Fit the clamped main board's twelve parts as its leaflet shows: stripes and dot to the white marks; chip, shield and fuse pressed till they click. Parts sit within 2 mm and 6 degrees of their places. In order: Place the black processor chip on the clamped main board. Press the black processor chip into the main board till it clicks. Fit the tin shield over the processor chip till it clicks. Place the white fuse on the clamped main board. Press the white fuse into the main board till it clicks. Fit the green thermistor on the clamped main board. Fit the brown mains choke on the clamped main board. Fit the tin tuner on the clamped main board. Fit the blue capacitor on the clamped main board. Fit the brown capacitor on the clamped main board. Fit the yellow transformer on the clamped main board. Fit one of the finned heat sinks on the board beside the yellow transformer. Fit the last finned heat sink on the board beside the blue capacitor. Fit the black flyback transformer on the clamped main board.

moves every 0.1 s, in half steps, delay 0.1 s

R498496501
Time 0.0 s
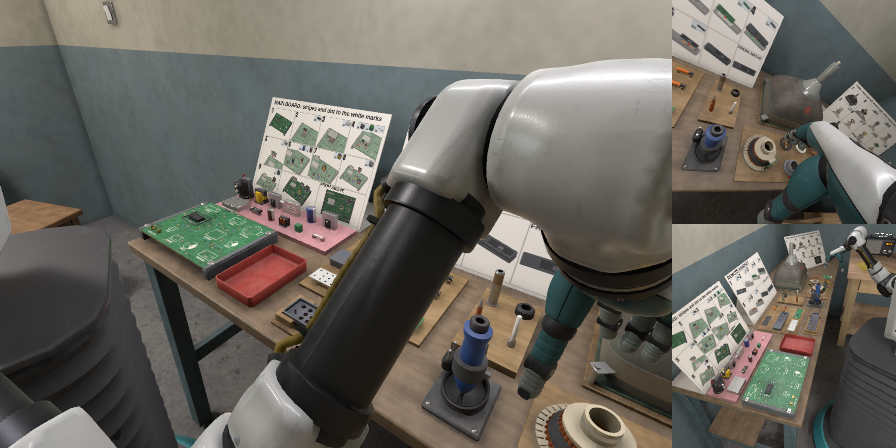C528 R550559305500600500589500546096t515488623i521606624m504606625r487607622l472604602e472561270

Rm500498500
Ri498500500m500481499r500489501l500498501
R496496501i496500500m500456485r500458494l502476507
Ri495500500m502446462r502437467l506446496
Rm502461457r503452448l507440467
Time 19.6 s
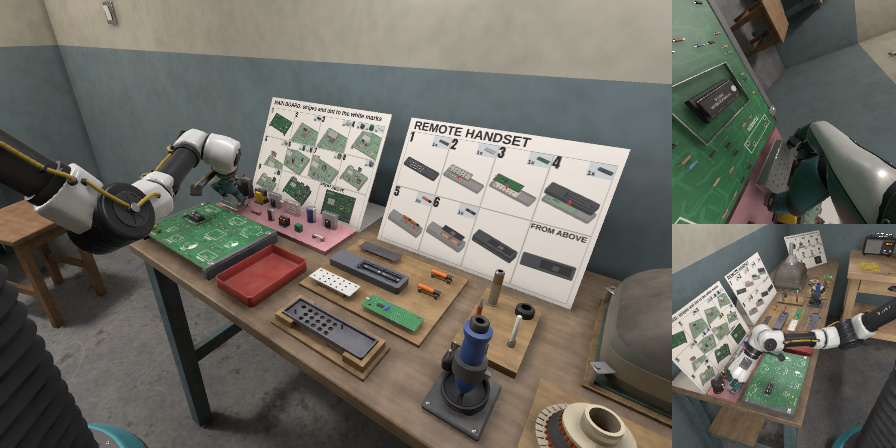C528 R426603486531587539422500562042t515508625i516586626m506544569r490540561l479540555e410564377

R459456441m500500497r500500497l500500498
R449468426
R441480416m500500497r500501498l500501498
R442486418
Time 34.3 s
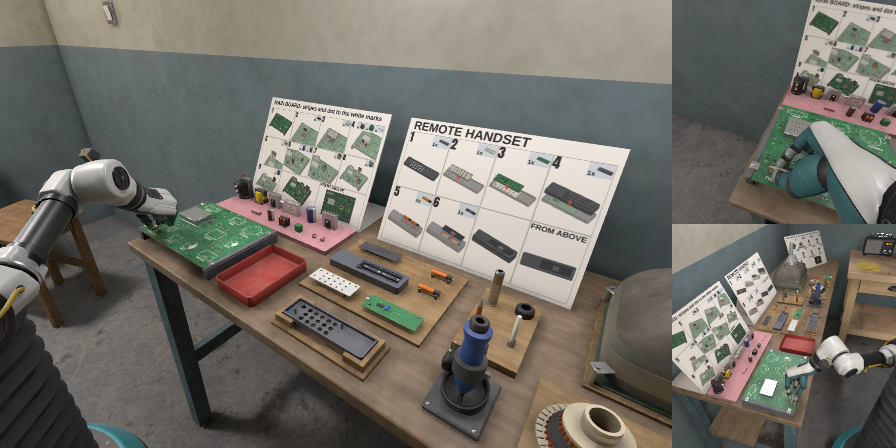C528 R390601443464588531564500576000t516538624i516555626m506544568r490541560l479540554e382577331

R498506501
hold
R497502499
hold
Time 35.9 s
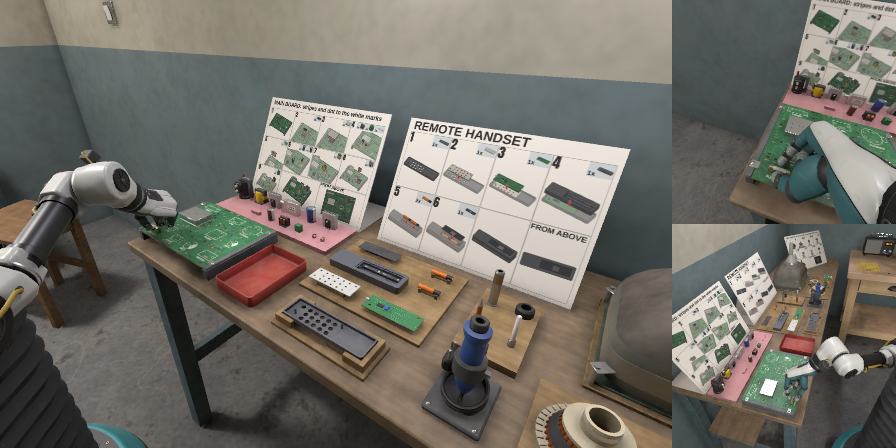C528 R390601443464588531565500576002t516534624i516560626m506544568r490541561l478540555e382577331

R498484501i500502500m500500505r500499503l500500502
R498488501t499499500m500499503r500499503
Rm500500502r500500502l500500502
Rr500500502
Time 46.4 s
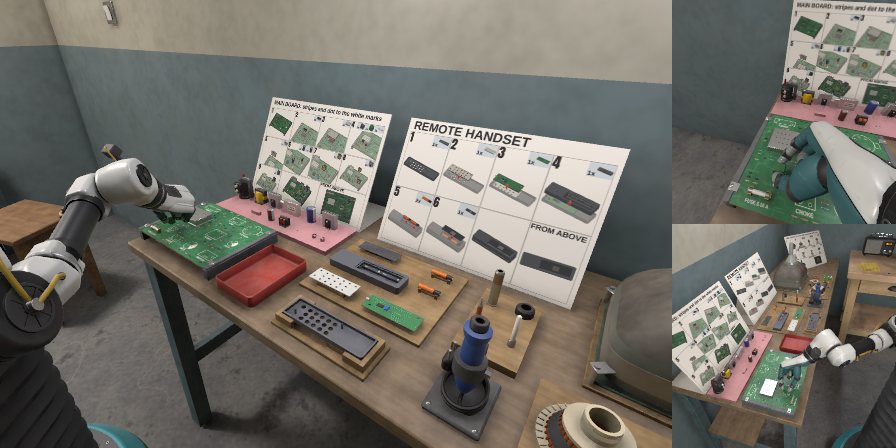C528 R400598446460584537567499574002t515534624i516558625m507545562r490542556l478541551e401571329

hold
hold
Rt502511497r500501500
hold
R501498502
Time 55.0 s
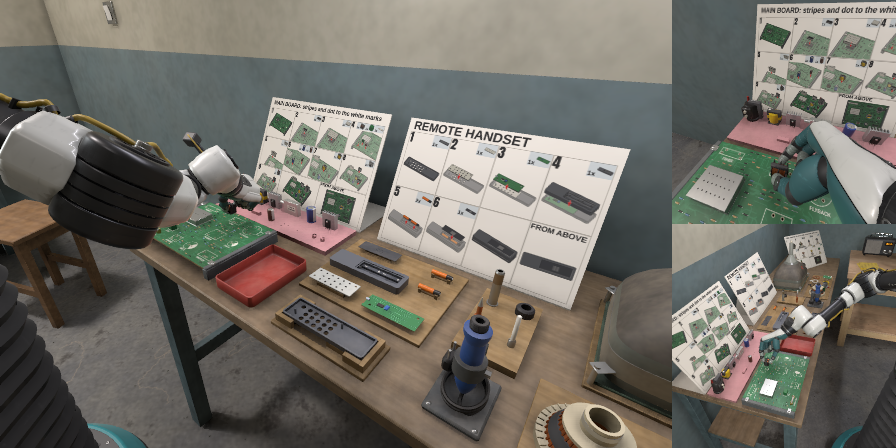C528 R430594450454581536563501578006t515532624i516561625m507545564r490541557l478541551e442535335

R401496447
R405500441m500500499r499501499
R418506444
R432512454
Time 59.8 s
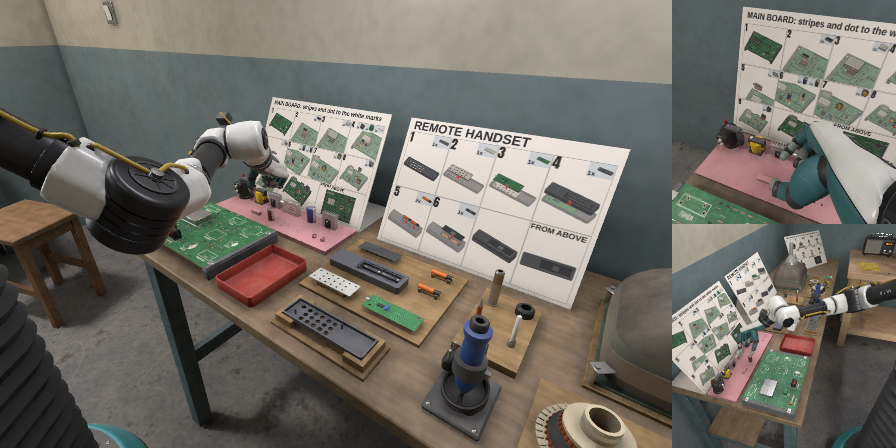C528 R456588470461586531563500578016t515525624i515569626m506544574r490540566l479539560e437545357

R598510504498500494500
R585518503498500494500
R555524502
R526522500499500496500
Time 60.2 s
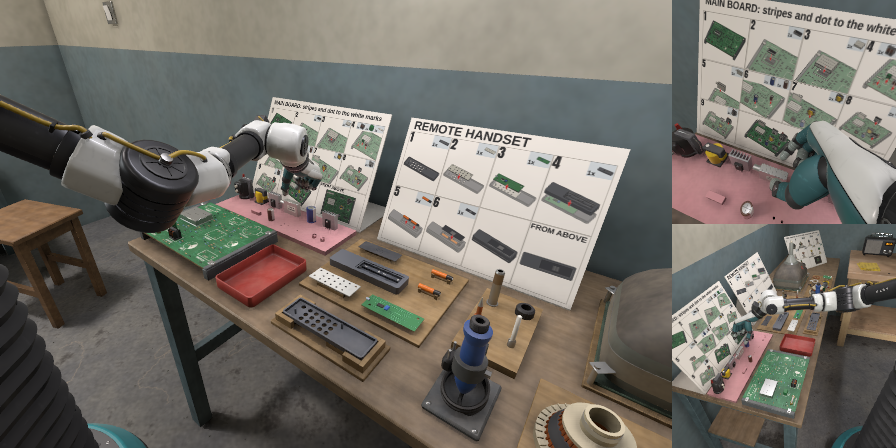C528 R473592471462588530562500578016t515525624i515569626m506544574r490540566l479539560e436544367

R506512498
R499502498499500498500
hold
hold
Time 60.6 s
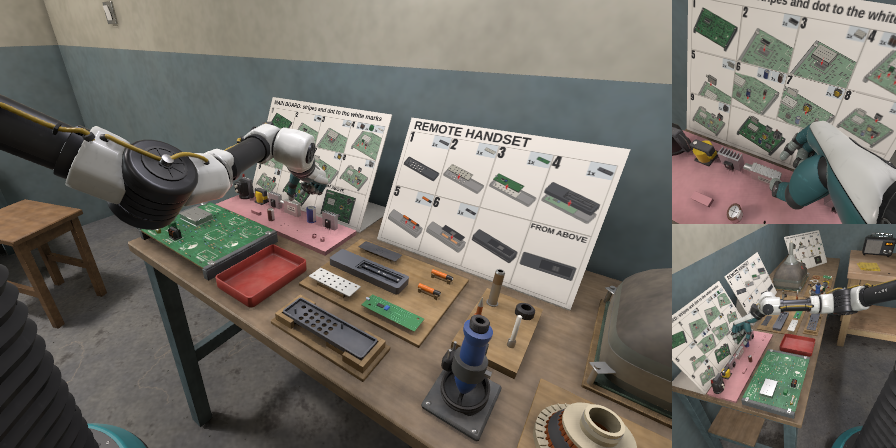C528 R474594471463588529562500578016t515525624i515569626m506544574r490540566l479539560e435545368

hold
hold
R499494496
R498492494
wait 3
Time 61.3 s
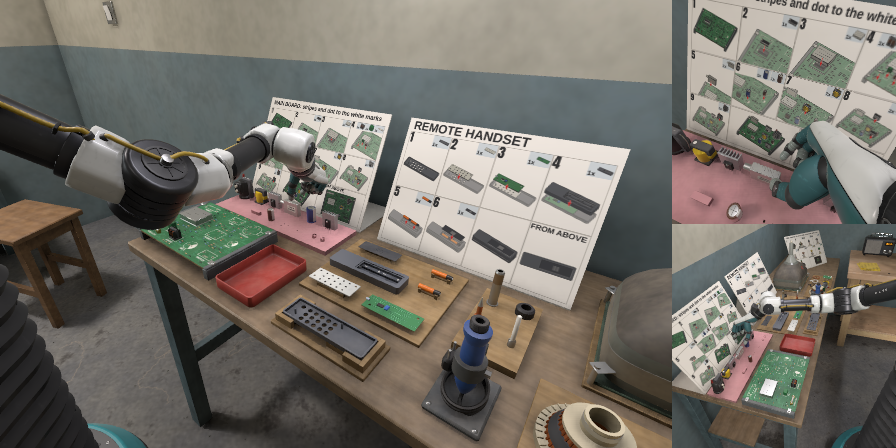C528 R474594471463588529562500578016t515525624i515569626m506544574r490540566l479539560e435545368

R491506504500498500500t501501500i500497499
R484518508t501506499i501492498m500500499r500500499l500500499
R477528513501498502500t500501500i500498500m500499500r500501500l500499500
R476532516t500505499i500495499m500500499r500500499l500500499
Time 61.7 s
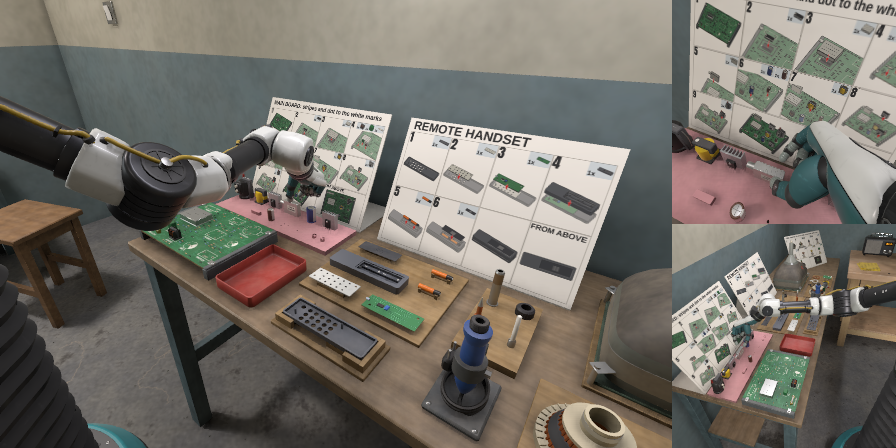C528 R472598473462588529561500579010t515529624i516564625m506543573r490540565l479539559e433547370

R481526512t500500501i499501501m500500501r500500501l500500501
R486516508t500503500i500498500m500501500r500499500l501500500
R493502503t500498501i500502501m500500501r500500501l500500501
hold
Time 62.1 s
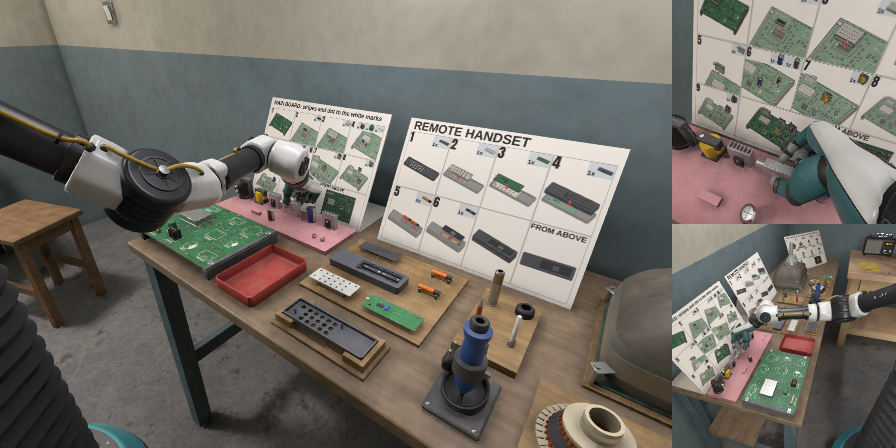C528 R469602475462588529561500579009t515530624i516564625m506544574r490540566l479539560e429550373

hold
Ri499501500
hold
Rt500506500i500495500
R499498496
R499500496t500506500i501494500
Rt500505500i501494500
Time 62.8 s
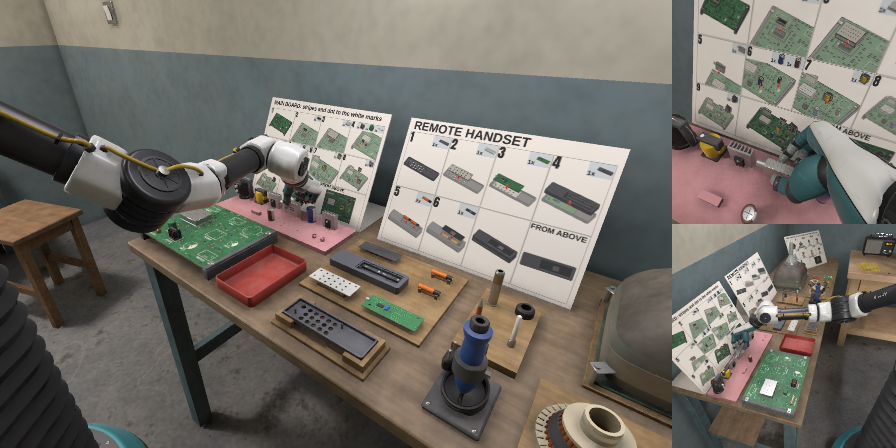C528 R469602475462588529561500579004t515533625i516561626m506543574r490540566l478539560e429550373

Rt500502499i500498499
Rt500506498i500494498m500500499r500500499l501500499
Rt501511496i502489496m500500497r500500497l501500497
Rt501513495i502487495
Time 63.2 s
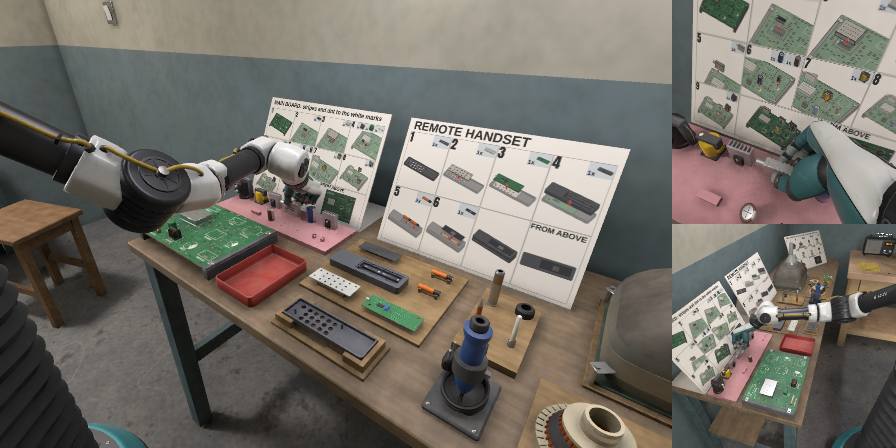C528 R469603475462588529561500579002t515534624i516559626m506544574r490540566l479539559e429550373

R497488499t501513496m500500497r500500497l501500497
R497476499m500500497r500500497
R499452496t501513496m500500497r500500497l501500498
R497424497m500500497r500500497l500500498
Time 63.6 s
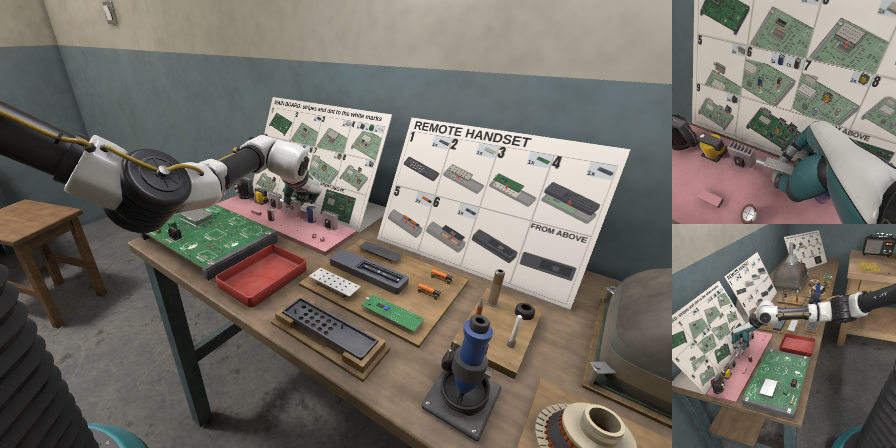C528 R469600475462588529561500579002t515535624i516558625m506544570r490540562l479539556e431549372

R495402498500502500500
R488396498m500500497r500501497l500500498
R471414498
R444448499500500500500m500500497r500501498l500501498
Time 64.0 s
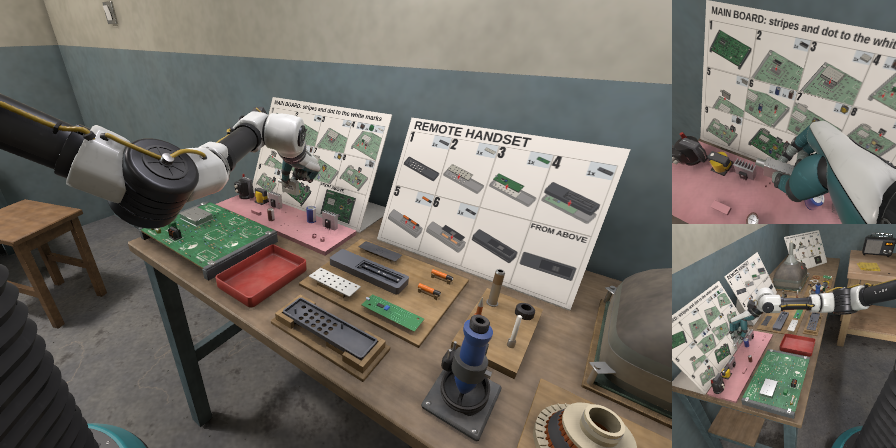C528 R468582475463588529562500578002t515535624i516558625m506544566r490540558l479539553e437542366

R416486499
R397512500500502500500t502513496m500501498r499501499l500501499
R386524500
R382528500
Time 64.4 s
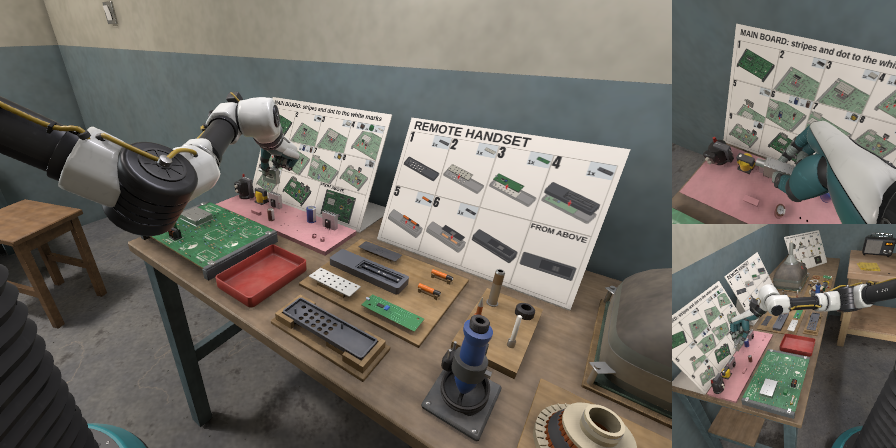C528 R451581475463588530563500578002t515535624i516558625m506545564r490541557l478540552e433549362

R383530499500502500500i502488496m500500499r500501499l500501499
R386532500
R390534500
R403534500501500502500
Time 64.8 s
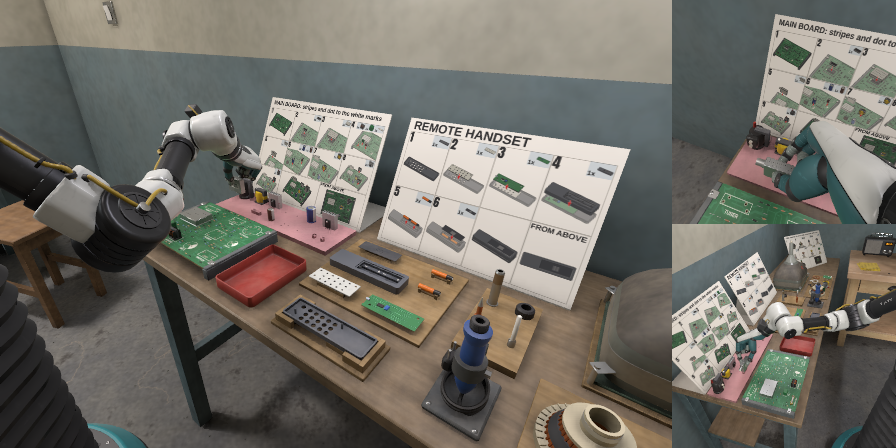C528 R428588475464588530564500577002t515535624i516559625m507545563r490542556l478542551e417564362

R426530499
R458526497500500500500
R482516498
hold
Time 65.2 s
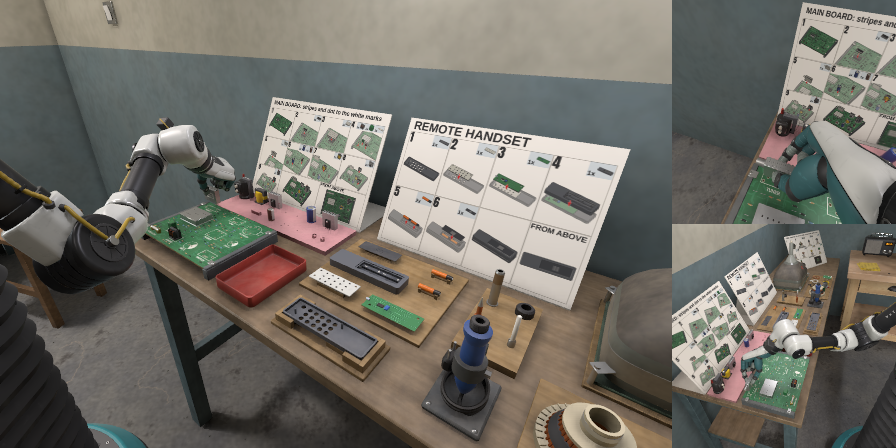C528 R415594474464588530564500577002t515535624i516559625m507545563r490542556l478542551e406571362

hold
hold
R497502499502500499500
R497508499504500499500
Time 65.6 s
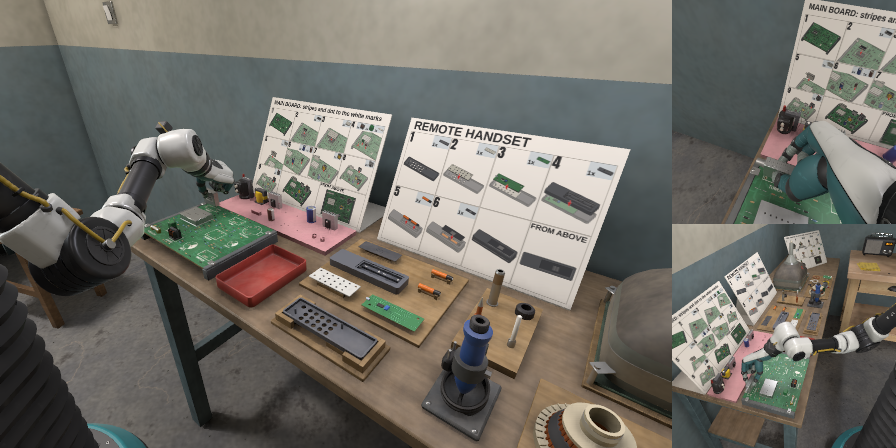C528 R415595475464588531564500577002t515535624i516559625m507545563r490542556l478542551e406571362

R497510499
R497506499
R497506499
R497506499
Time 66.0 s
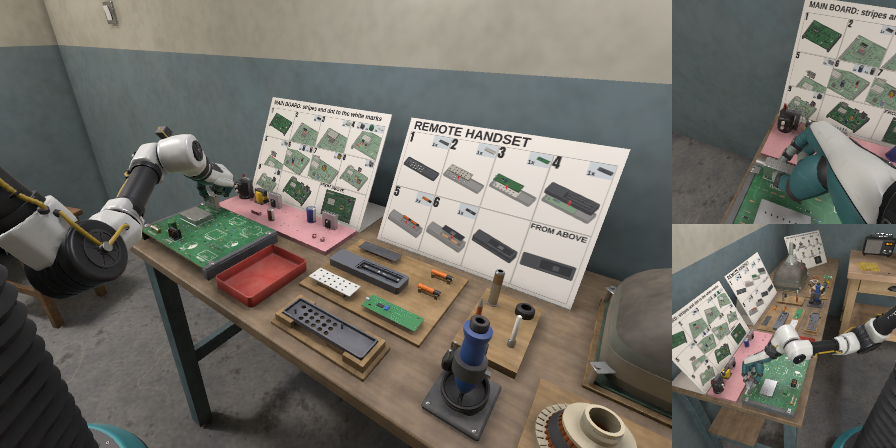C528 R415597475464588532564499577002t515535624i516559625m507545563r490542556l478542551e405572361

R499504498
R499502498
hold
hold
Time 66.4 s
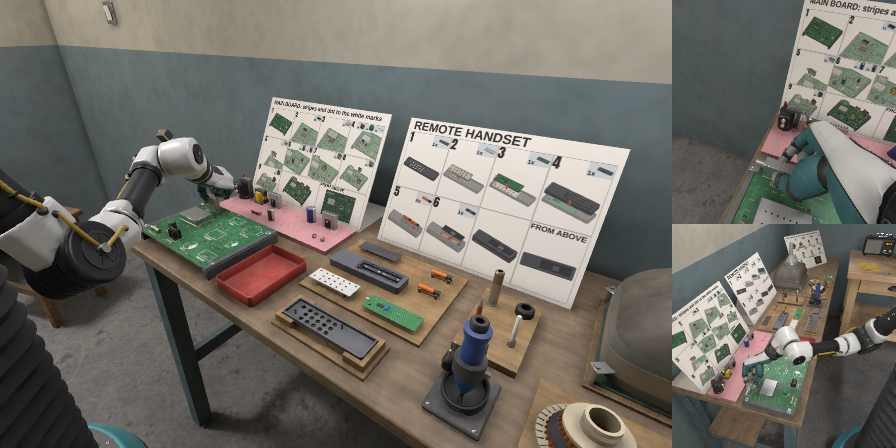C528 R415599475464588532564499577002t515535624i516559625m507545563r490542556l478542551e404572361

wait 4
R499498498
hold
hold
Rt501507498i501494498
R497496499t499500500i500499500
Rt500498500i500502500
R498494501t500496500i500504500
R498486501t500496500i499504500
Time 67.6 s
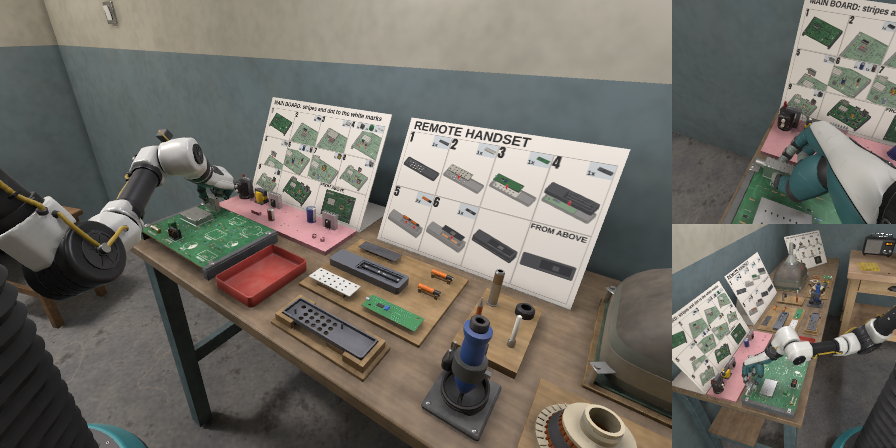C528 R415598475464588532564499577006t515532624i516561625m507545563r490542556l478542551e404572361

R497472499m500500501
R497450499t500498500i500502500m500500502r500498503l500499501
R497438499i500501500m500499507r500498506l501498505
R499444498t500499500m500499504r500499505l500499504
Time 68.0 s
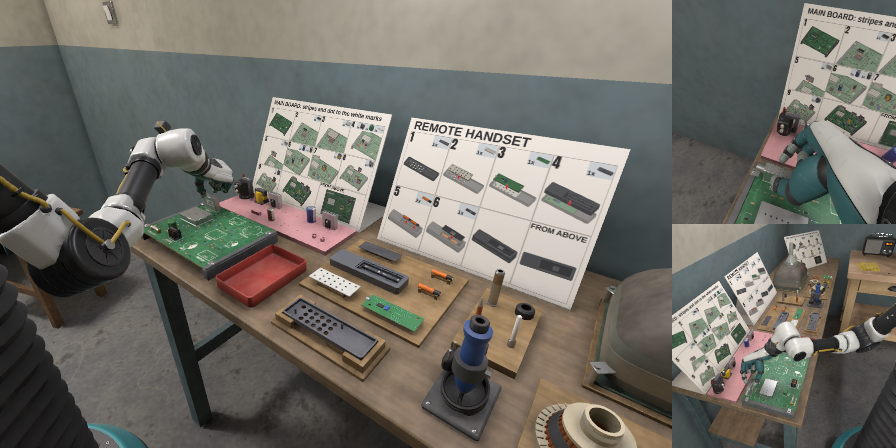C528 R415591475464588532564498577010t515529624i515565626m507544566r490540559l478540553e407570362

R499460498m500499507l500499503
R497478499m500500505r500500502l500500502
Rm500500505r500500502
Rr500500502l501500502
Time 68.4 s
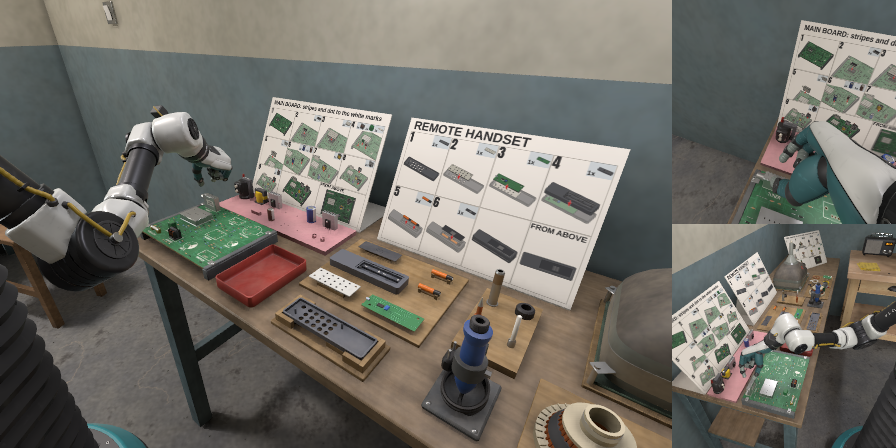C528 R415586474464588532564499577010t515529624i515565626m507543573r490541563l478540557e409569363

Rr500500502
Rr500500502l500500502
R499490498r500500502l500500502
R500476500e504480499
R498458501e500462500
R497444499502500499500e496450501
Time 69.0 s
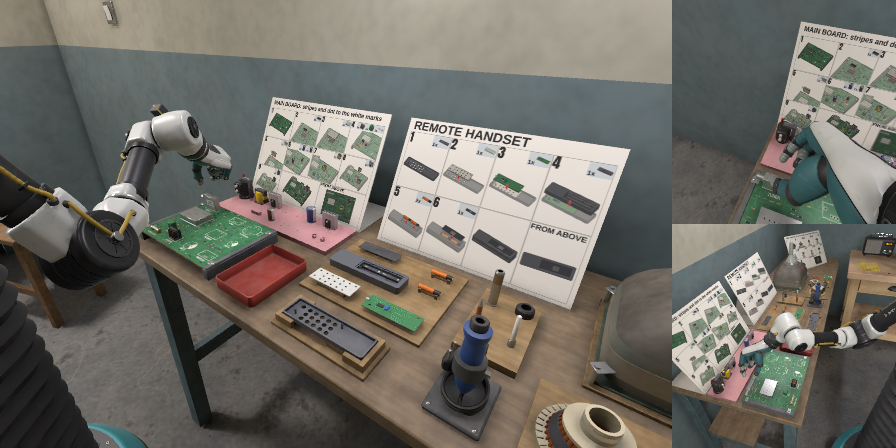C528 R415583475464588532564499577010t515529624i515565626m507543574r490540566l478539559e409566363

R497442497e500450500
R497446499e500452500
R497452499e498452501
R499458498e497452499
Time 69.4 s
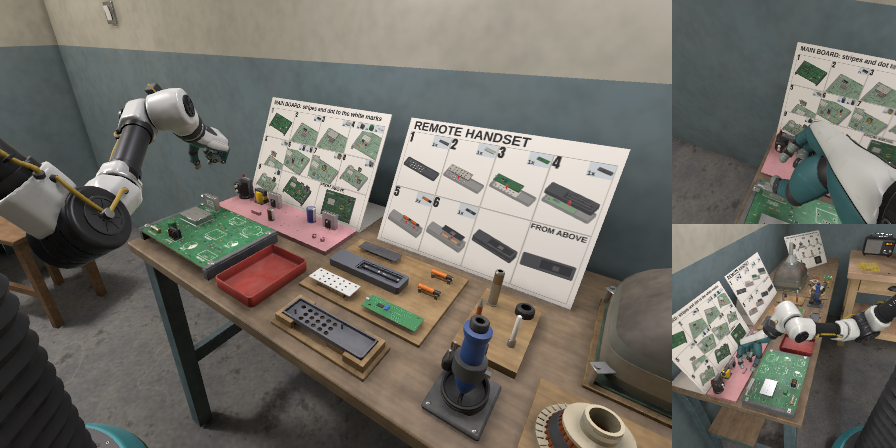C528 R415572475464588532564498577010t515529624i515565626m507543574r490541566l478539559e408556364

R499460498e497454499
R497470499e495458498
R497486499498500501500e495474498
hold
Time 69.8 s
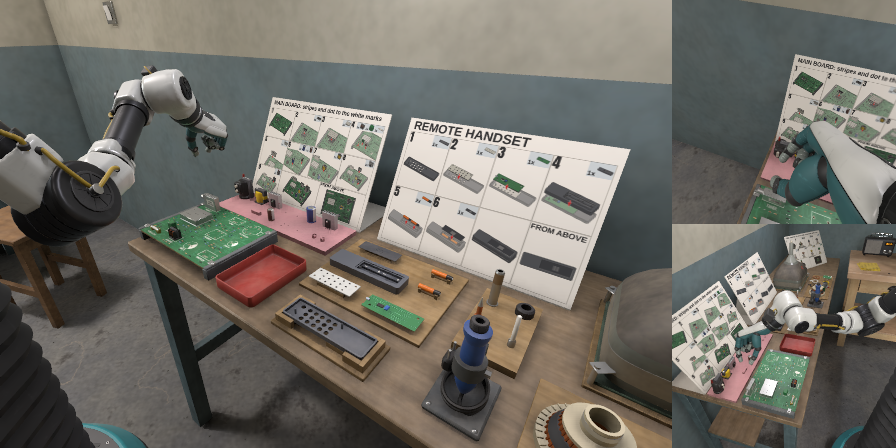C528 R415565475464588532564498577010t515529624i515565626m507543574r490541566l478539559e407548363

hold
hold
hold
hold
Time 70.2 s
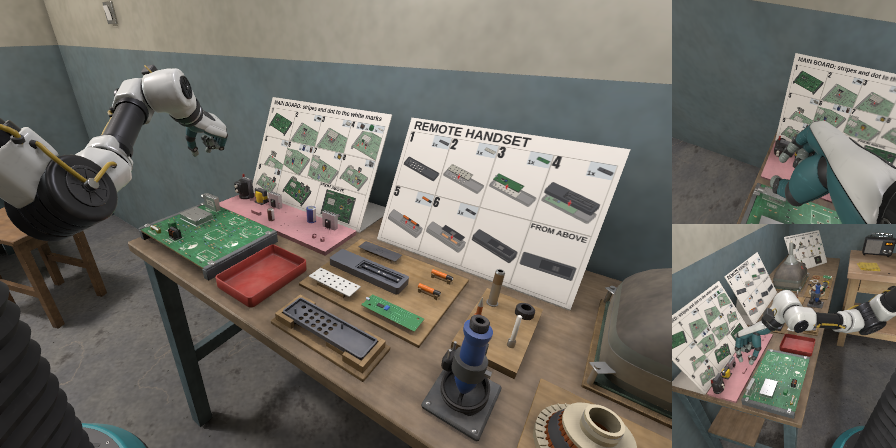C528 R415565475464588531564499577010t515529624i515565626m507543574r490541566l478539559e407548363

B503498496
B511491485
B522481470
B532473456
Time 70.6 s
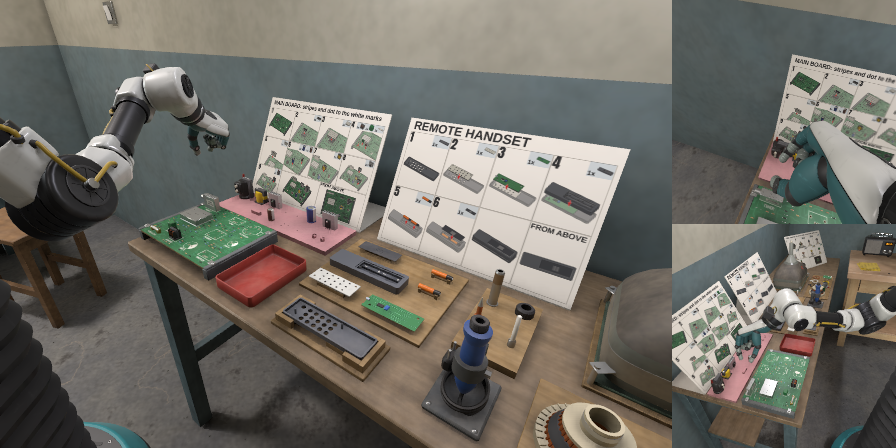C528 R421564474465588533566498575010t515529624i515565626m507543574r490541566l478539559e412548364

B537469449
B538468449
B533472455
B523480467
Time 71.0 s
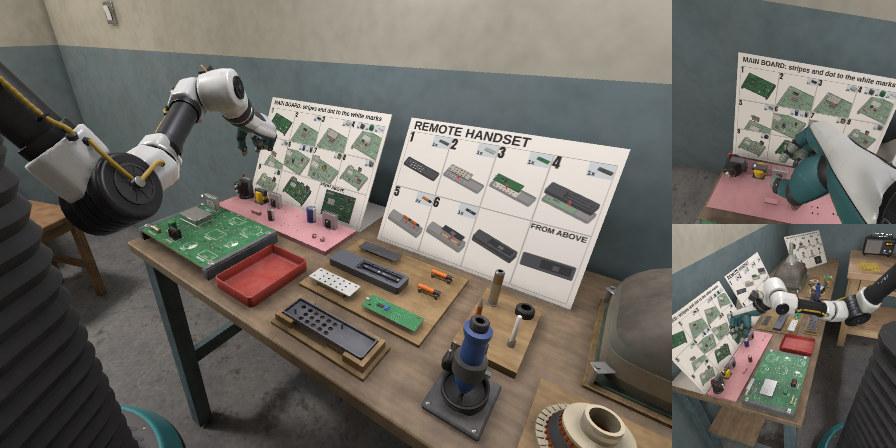C528 R455566475470588537577499564010t515529624i515565626m507543574r490541566l478539559e428548366

B511490483
hold
hold
hold
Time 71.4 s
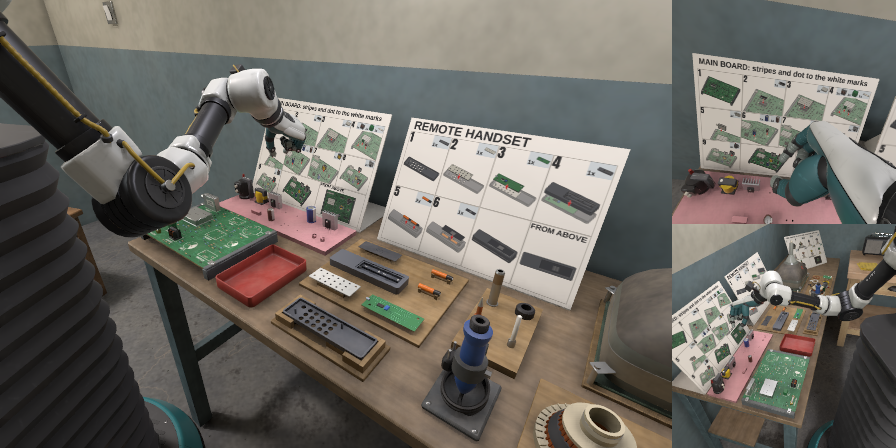C528 R463565472472588539579499561010t515529624i515565626m507543574r490541566l478539559e430548365

R504502505500500500500
hold
hold
hold
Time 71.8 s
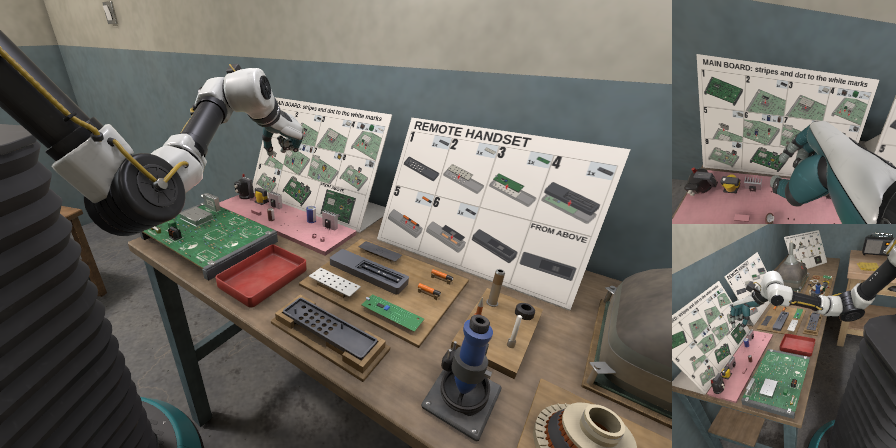C528 R463565472472588539579499561010t515529624i515565626m507543574r490541566l478539559e431548366

hold
hold
hold
R510506494500498500500t500494500i500506500
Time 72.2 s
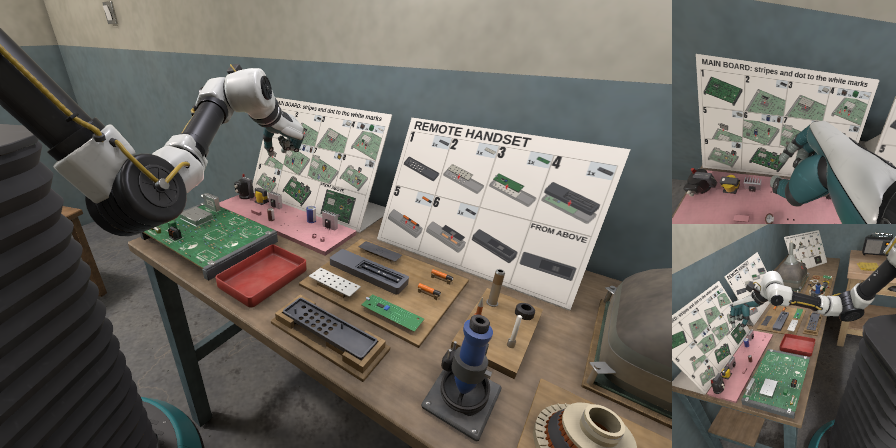C528 R463565472472588539579499561010t515529624i515565626m507543574r490541566l478539559e430548366

R525516488500494500500
R544534476500488500500
R562548467500484500500
R574562460501482502500
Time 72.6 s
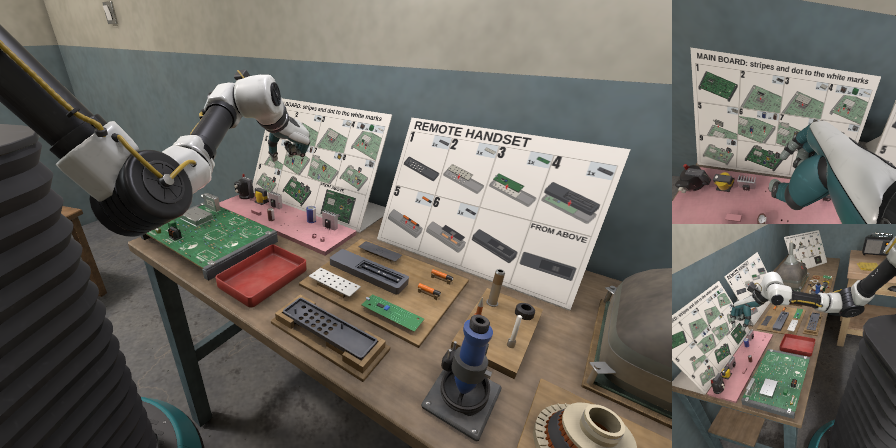C528 R470571469469588537576499565019t515523624i515571626m507543574r490541566l478539559e438544359

R577568461501480502500
R571574463500480500500
R557572471500482500500
R536560482500488500500
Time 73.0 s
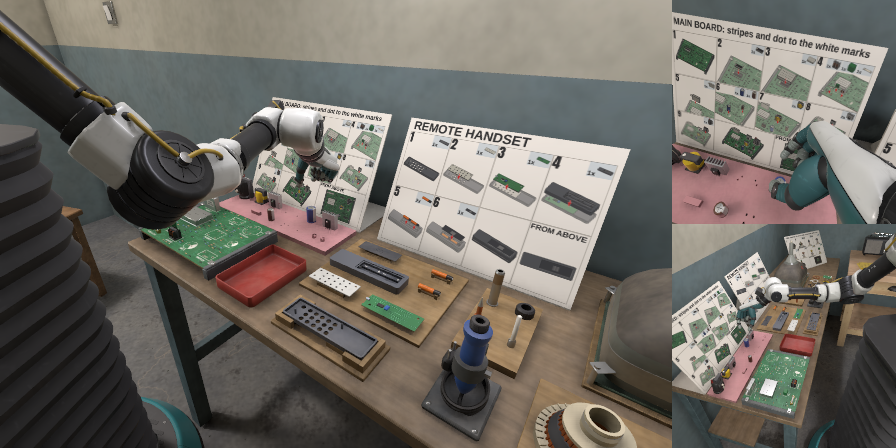C528 R485585461463587532566500575019t515523624i515571626m507543574r490541566l478539559e446538358

R516540492500492500500
R501518497
R497504499
hold
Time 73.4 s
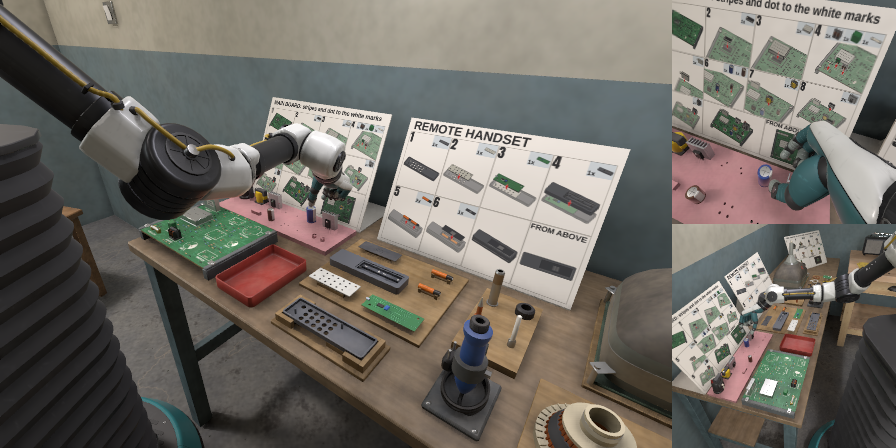C528 R488593460461587530562500579019t515523624i515571626m507543574r490541566l478539559e446538361

hold
R493508505
R487518510
R478528515
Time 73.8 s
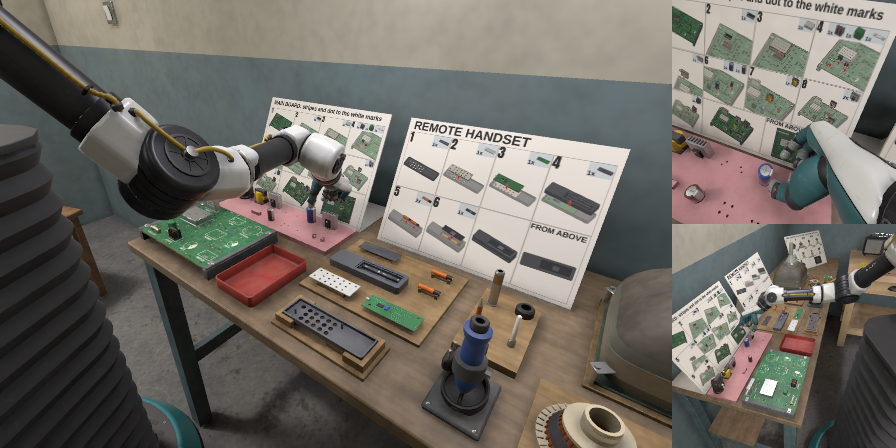C528 R487596461461587530562500578019t515523624i515571626m507543574r490541566l478539559e444539362

R477530518499500498500
R480526514
R486516508
R493506503
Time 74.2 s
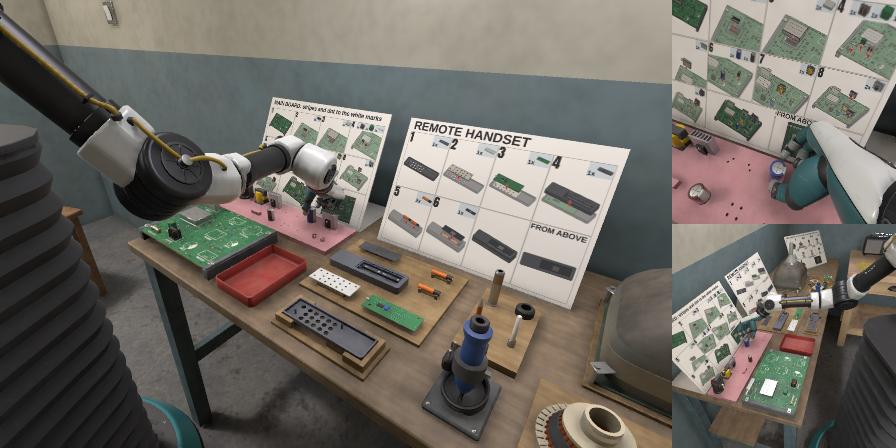C528 R484601463462587530562500579019t515523624i515571626m507543574r490541566l478539559e440542366

hold
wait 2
Rt500505500i500494500
R497498499
Rt500505500i500494500
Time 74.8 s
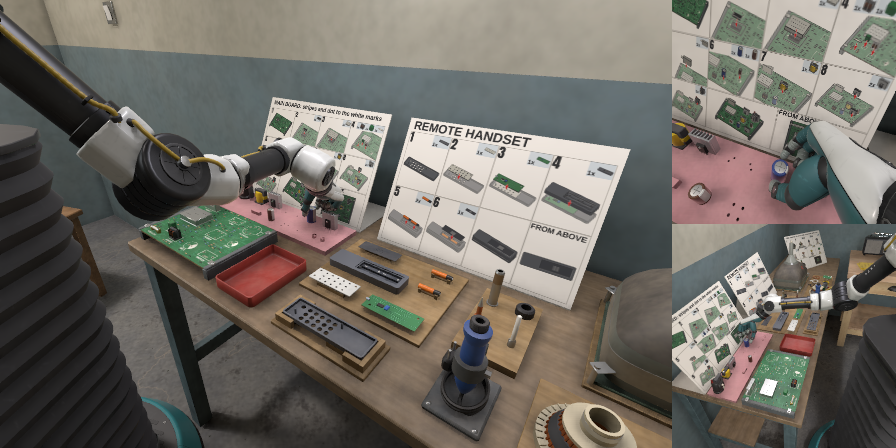C528 R484602464462587530562500578015t515525624i515568626m507543574r490541566l478539559e440542366

Rt500504500i500494500
R497496499t500501500i500497499
Rt501506499i501493498m500500499r500500499l501500499
Rt501512497i502488496m500500497r500500497l501500497
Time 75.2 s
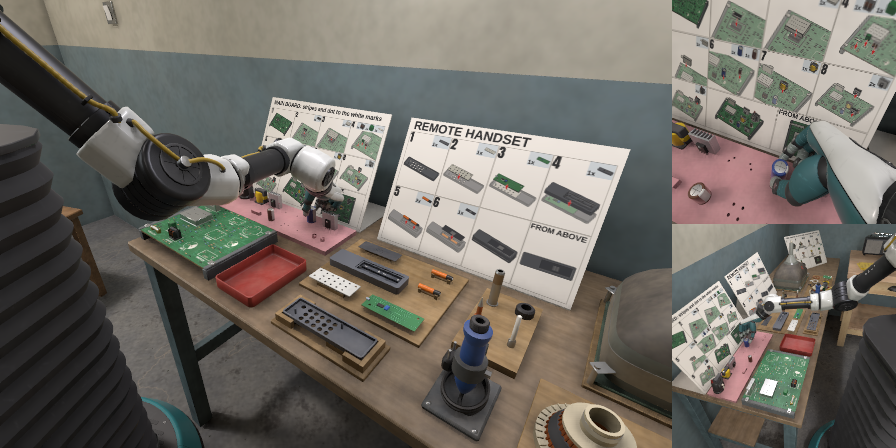C528 R483602464462587530562500578012t515527625i515564626m507543574r490541566l478539559e440542366

R497494499t501515496i502486496
R497484499m500500497r500500497l501500497
R494470496t501515496i502486496m500500497r500500497
R473456487m500500497l500500498
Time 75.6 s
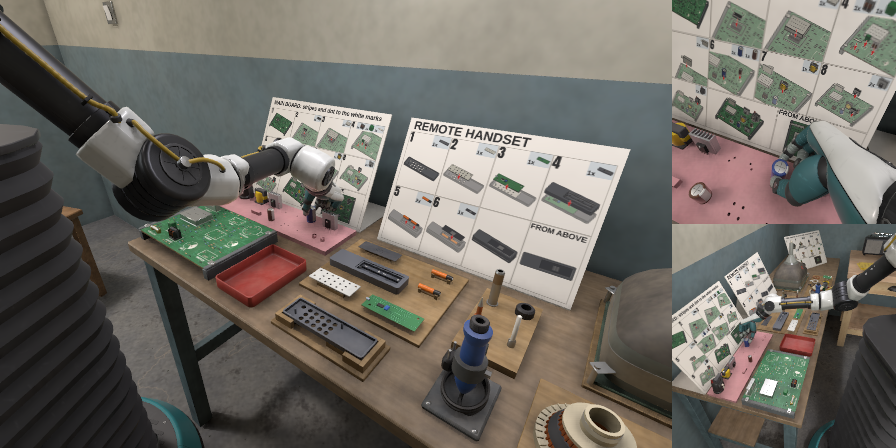C528 R483600463462587530562500578010t515528624i515563625m507544570r490540562l479539556e440542365

R448448473m500500497r500500497l500500498
R424454459
R405466451m500500497r500501497l500501498
R397480446
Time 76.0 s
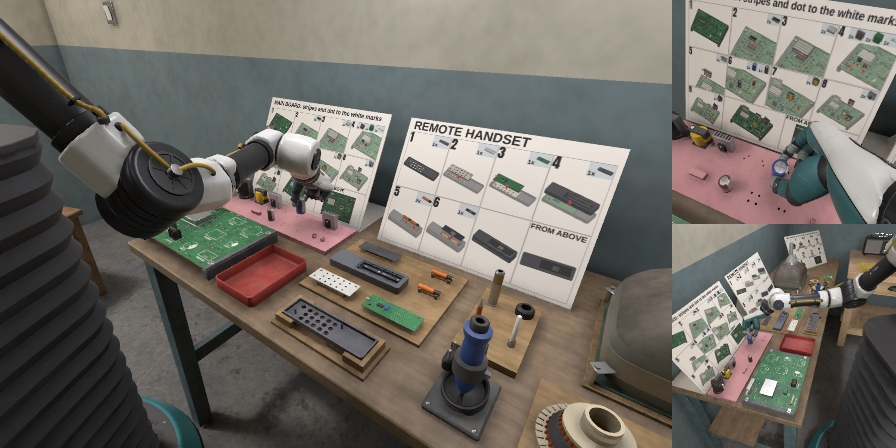C528 R473592457463588530562500578010t515529624i515563625m507544567r490540559l479540554e439542348

R394486445m500500497r500501498l500501498
R394492445
R395496447
R398500448m499501499r499501499l500501499
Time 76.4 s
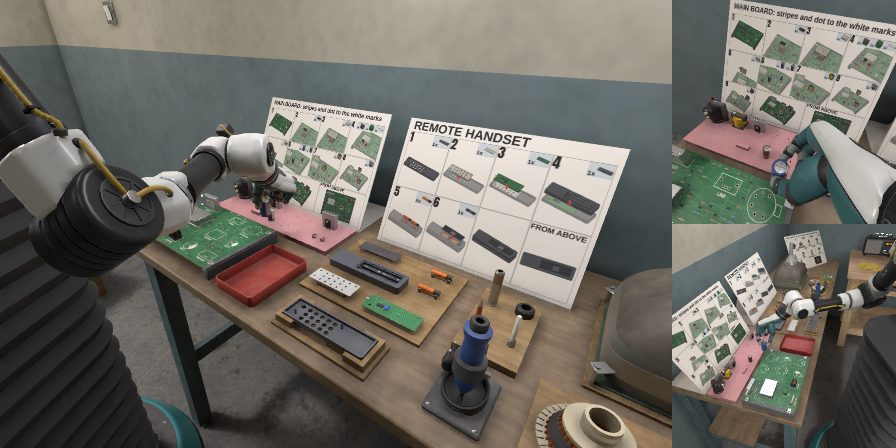C528 R452590446463588530562500578010t515529624i515563625m507544564r490541557l478541551e431544332

R397500446
R397502446
R397504446
R406506453
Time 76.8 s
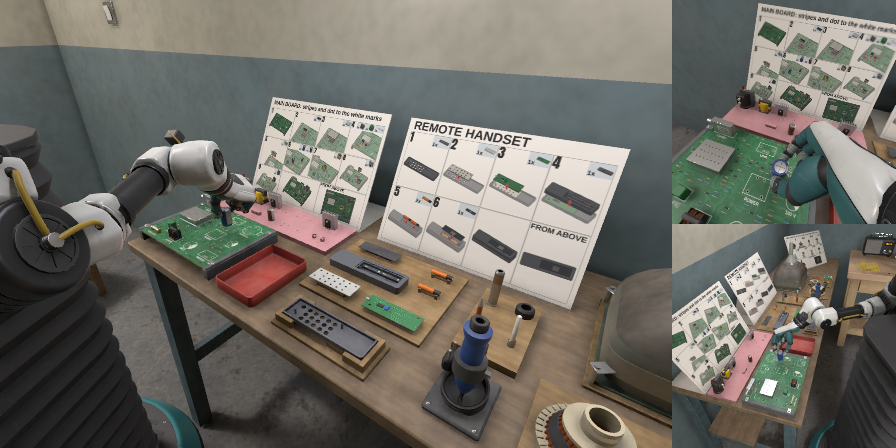C528 R431590434463588530562500578010t515529624i515563625m506545563r490542556l478542551e411548321

R422510462
R449516475
R474516489500498500500
R491512499
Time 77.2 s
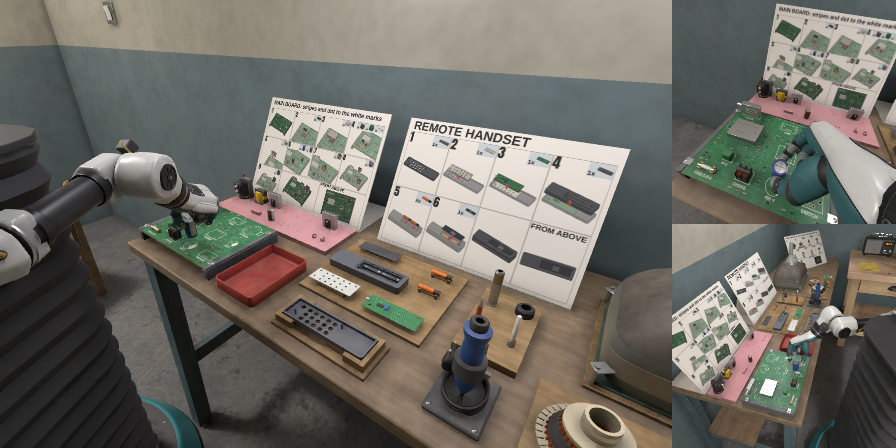C528 R417593427463588530562499578010t515529624i515563625m506545563r490542556l478542551e394549317

R496504501
hold
hold
hold
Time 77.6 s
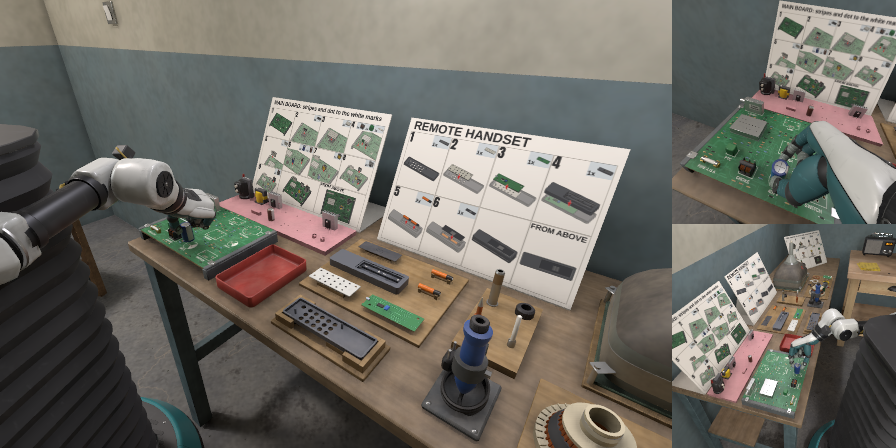C528 R417594427462588530562500579010t515529624i515563625m506545563r490542556l478542551e393549317

hold
R501498504
hold
hold
hold
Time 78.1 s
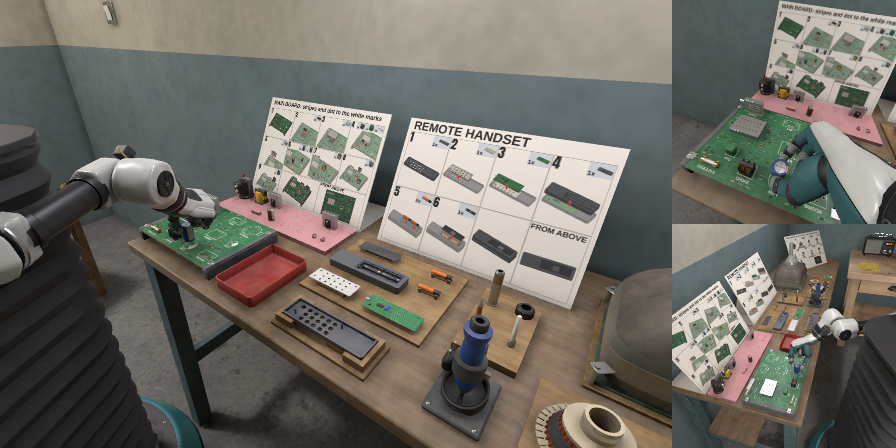C528 R417594427462588530562500579010t515529624i515563625m506545563r490542556l478542551e394549317

R497506503498496501500
R499512503497494503500
R500512504499494503500
R499510503
R499508503
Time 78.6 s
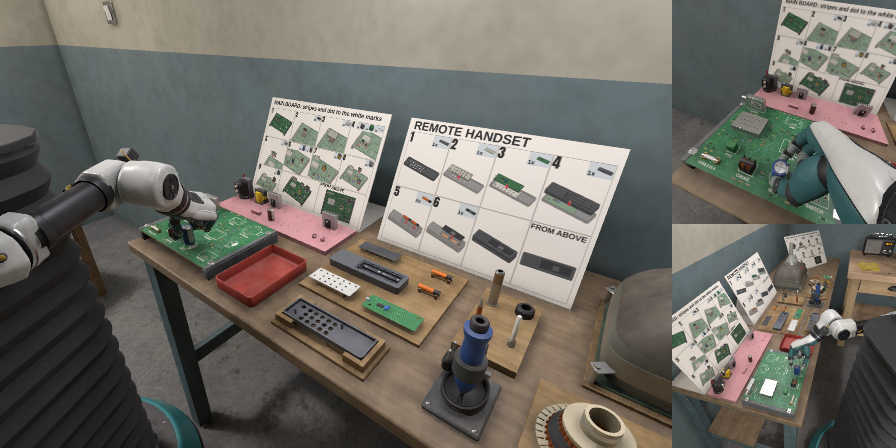C528 R417596427460587528559501581010t515529624i515563625m506545563r490542556l478542551e396549318

R498506501
R498504501
R498504501
R499502503
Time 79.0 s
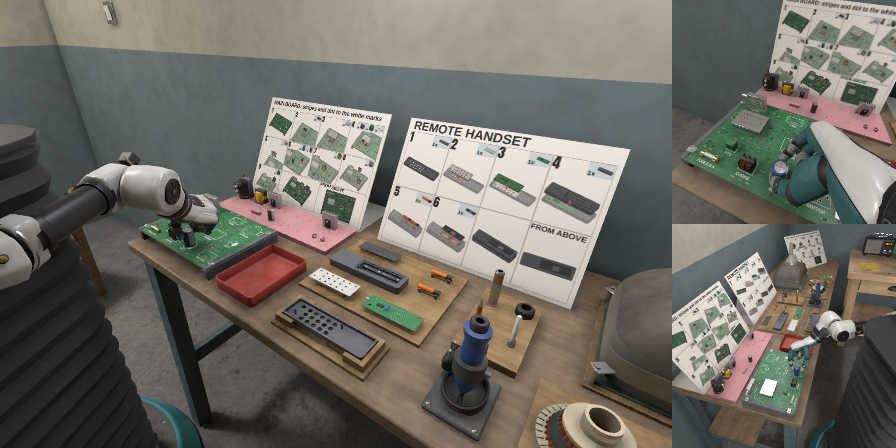C528 R417598427460587528559501581010t515529624i515563625m506545563r490542556l478542551e396549318

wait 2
R499500503t500508498i501493498
R499498503t500501500i500500501
Rt500498500i500502500
R499496503t500496500i500504500
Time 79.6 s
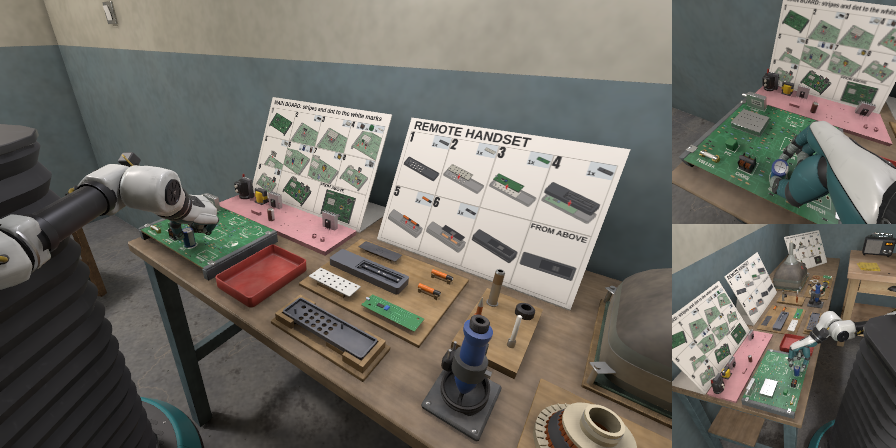C528 R417598427460587528559501581012t515528625i515565626m506545563r490542556l478542551e396549318

R497486503t500494500i500507499m500500502r500499502l500499501
R500474504m500497504r501497503l501497503
R510460509501502502500t500498500i500503500m500498508r500499506l501498505
R525452520503502503500m500499507r500500504
